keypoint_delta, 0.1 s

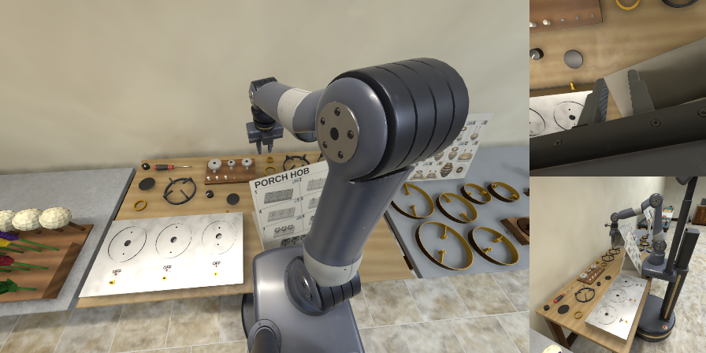R 0 461 460, -1 99 11, 97 -2 23, 27. Base. Camera 778, 0 81 59, 100 0 0

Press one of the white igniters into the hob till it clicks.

R440515514497499504496499506 B500500500
